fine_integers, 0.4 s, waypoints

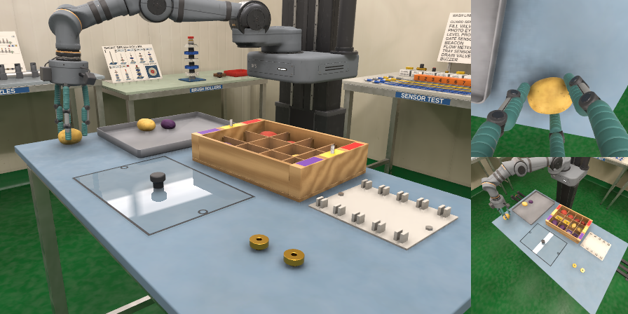R 732 -154 34, 9 0 -100, 50 86 4, 58. Base. Camera 1081 1015 336, -60 -74 -32, -78 63 0
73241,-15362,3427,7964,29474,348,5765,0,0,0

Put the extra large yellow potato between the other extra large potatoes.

64761,-4328,10082,5953,30172,215,4871,0,-5,0
